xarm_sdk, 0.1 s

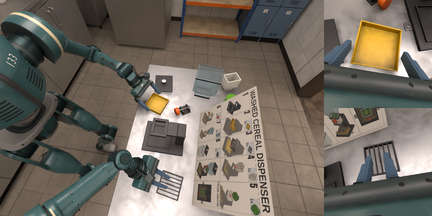R 624 -102 63, 74 -5 -67, -7 -100 -1, 24. L 467 266 29, 68 -17 -71, -24 -97 0, 110. Base. Camera 628 -160 708, -13 50 -86, 97 25 0
right.set_servo_cartesian([623.8, -102.2, 63.4, -179.3, -47.9, -4.7])
right.set_gripper_position(188)
left.set_servo_cartesian([466.8, 266.3, 28.9, -179.8, -44.7, -14.0])
left.set_gripper_position(850)
base.move(0.0, 0.0, 0.0)

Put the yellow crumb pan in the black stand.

right.set_servo_cartesian([623.8, -102.2, 63.5, -179.3, -47.9, -4.7])
left.set_servo_cartesian([468.6, 266.0, 23.2, -179.8, -44.8, -14.0])
